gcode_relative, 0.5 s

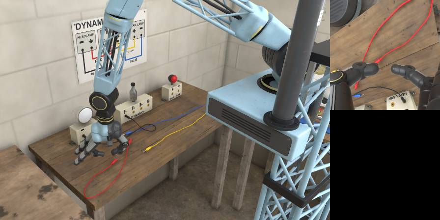R 500 416 930, 10 -4 -99, 42 91 1, 24, tips 0 -25 157, 30 122 160, 0 22 160, -30 118 162. Base. Camera -369 865 1692, 66 -56 -50, -64 -77 3

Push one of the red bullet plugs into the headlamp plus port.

G91 G1 X17.2 Y-25.3 Z-28.3 A0.3 B-0.7 C-32.7 S21.9
M100 (thumb) 0.0 0.5 1.0
M100 (index) 0.0 1.5 -1.6
M100 (middle) 0.0 -1.0 -0.2
M100 (ring) 0.0 2.0 -1.8
